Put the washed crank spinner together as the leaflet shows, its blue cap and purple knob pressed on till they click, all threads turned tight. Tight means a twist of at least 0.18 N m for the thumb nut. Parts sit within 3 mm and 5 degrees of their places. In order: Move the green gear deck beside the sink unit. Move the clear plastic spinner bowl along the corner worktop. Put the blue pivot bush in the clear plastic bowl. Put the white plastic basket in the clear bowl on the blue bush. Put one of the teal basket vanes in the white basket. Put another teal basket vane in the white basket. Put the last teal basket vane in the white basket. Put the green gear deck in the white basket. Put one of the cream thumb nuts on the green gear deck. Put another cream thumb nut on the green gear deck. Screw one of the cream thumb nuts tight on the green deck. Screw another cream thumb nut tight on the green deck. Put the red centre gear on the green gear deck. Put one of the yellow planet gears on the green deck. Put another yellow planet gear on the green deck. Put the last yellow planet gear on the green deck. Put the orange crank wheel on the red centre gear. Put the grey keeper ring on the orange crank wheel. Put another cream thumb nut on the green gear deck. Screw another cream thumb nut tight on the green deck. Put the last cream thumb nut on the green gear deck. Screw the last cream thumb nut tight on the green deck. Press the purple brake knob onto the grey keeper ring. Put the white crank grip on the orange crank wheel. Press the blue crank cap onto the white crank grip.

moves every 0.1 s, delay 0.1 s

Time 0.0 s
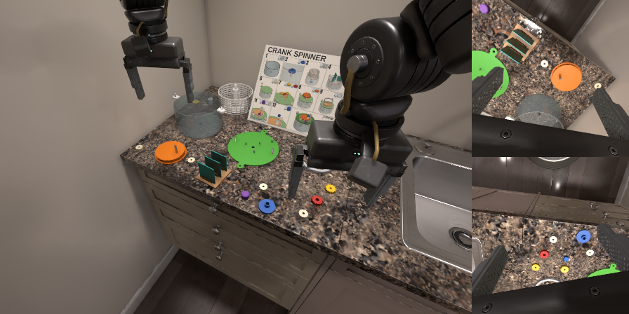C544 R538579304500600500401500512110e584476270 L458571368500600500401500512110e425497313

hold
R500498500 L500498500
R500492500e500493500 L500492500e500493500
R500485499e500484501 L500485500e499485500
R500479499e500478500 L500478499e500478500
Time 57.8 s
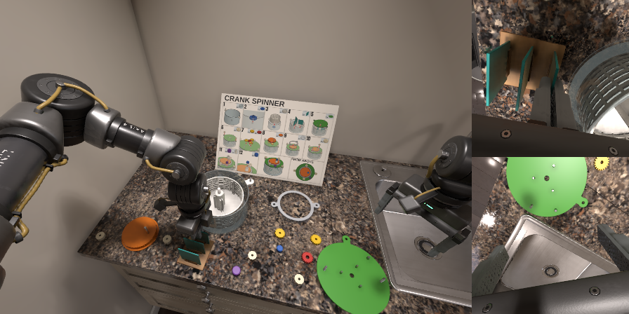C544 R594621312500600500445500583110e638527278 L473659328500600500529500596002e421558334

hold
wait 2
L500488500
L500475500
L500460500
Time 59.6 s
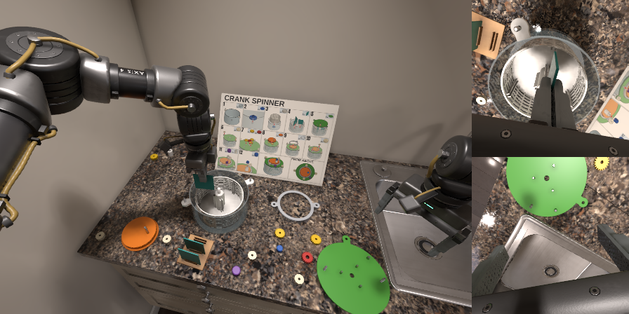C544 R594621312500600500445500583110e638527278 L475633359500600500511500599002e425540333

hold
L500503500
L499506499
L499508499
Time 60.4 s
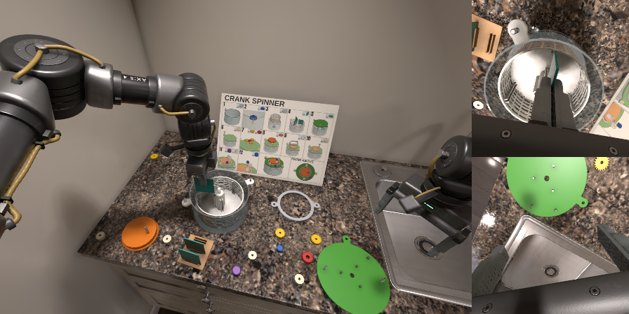C544 R594621312500600500445500583110e638527278 L475637359500600500512500599002e425543333

L500507500e505502501
L500508500
L500507500
hold
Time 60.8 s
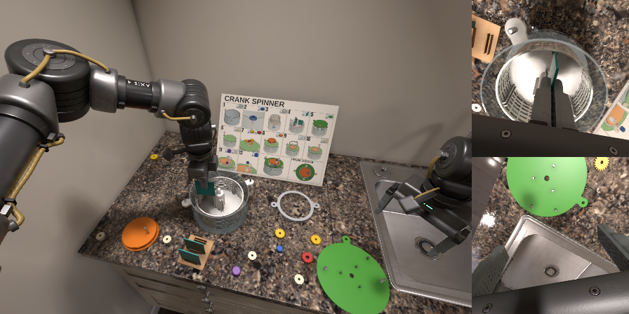C544 R594622312500600500445500583110e638527278 L475641358500600500512500599002e426544334

hold
L500500500
hold
L500502500
L500511500
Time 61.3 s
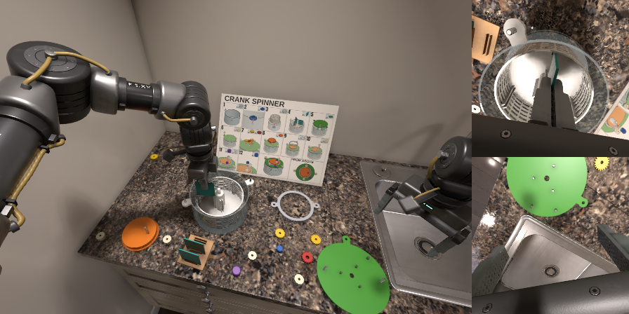C544 R594622312500600500445500583110e638527278 L475642359500600500512500599002e426545334

L500522500
L500529500
L500530500
L500524500
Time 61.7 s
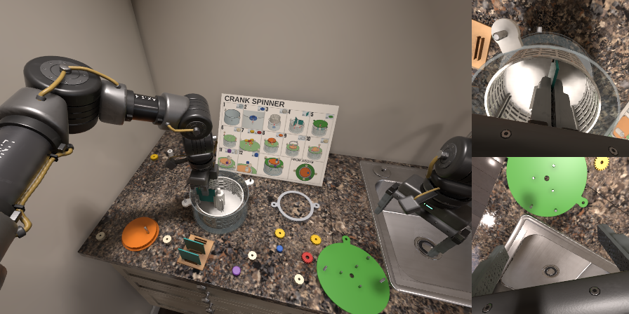C544 R594622312500600500445500583110e638527278 L475651359500600500511500599002e427551334

L500516500
L500507500
hold
L500500499500500501500
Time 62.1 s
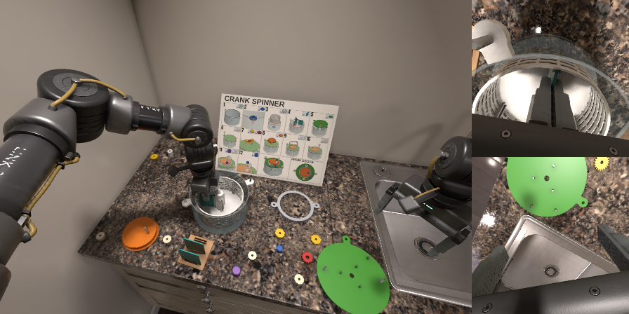C544 R594622312500600500445500583110e638527278 L475657359501600500512500599002e428556335

hold
hold
L500500500500500500516
hold
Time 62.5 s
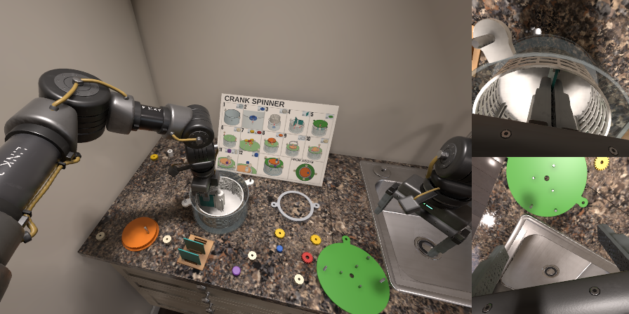C544 R594622312500600500445500583110e638527278 L475657359500600500512500599002e429556335

hold
hold
L500498500
L500488500
L500475500
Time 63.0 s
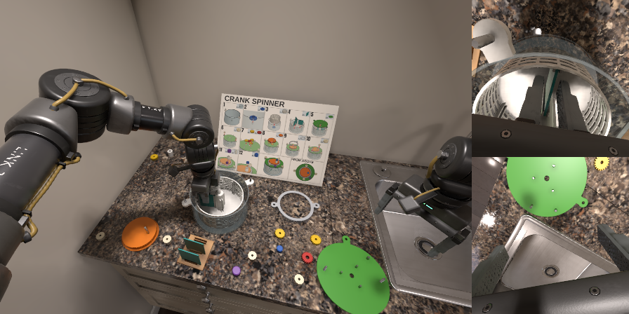C544 R594622312500600500445500583110e638527278 L475657359500600500512500599018e429556335

L500458499e493467497
L499449494500501500503
L496460474500503500500
L493478454500506500500
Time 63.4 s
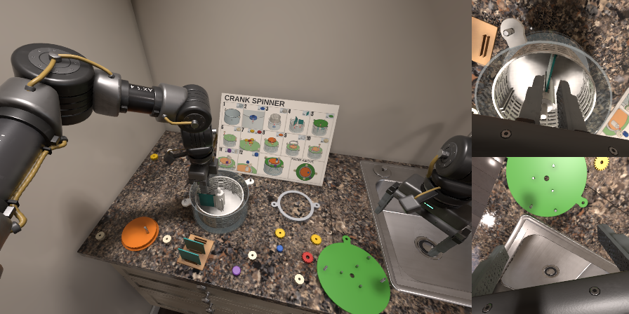C544 R594621312500600500445500583110e638526278 L475641358500600500512500599018e426544333

L491493442499508500500
L490501440499508500500e486497497
L491512442499507500500e493505500
L493520447499507500500e501514502
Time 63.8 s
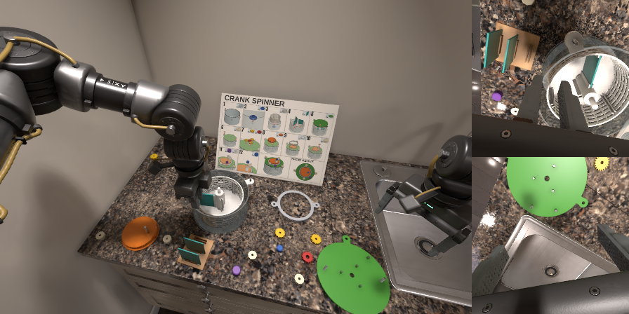C544 R594621312500600500445500583110e639527278 L472635336500600501522499598021e418539332

L496526464499505500500
L498526483
L499517495
L499507499
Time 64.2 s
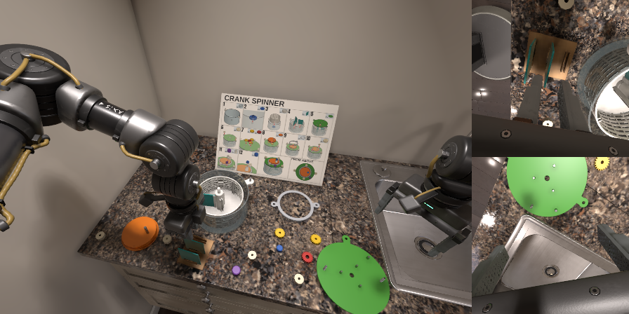C544 R594621312500600500445500583110e638527278 L470645321500600500528500596021e418547333

hold
hold
hold
hold
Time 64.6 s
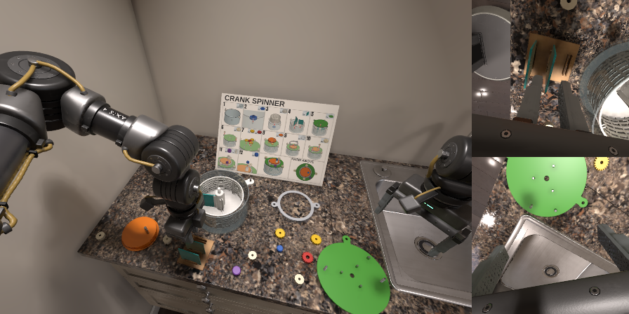C544 R594621312500600500445500583110e638527278 L470646320500600500528500596021e418548333

L500510500
L500519500500501500500
L500523499
L500522500
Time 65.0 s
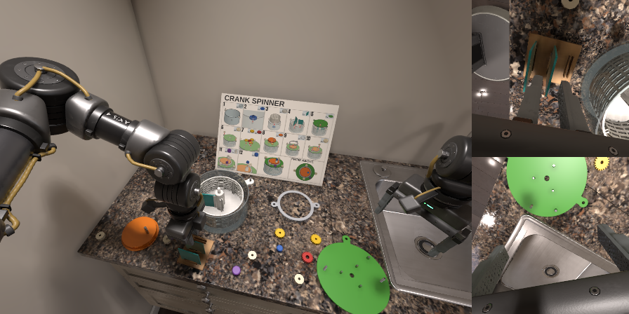C544 R594621312500600500445500583110e638527278 L470650320500600500529500596021e419552333

L500518499
L500514499
L500508500
hold
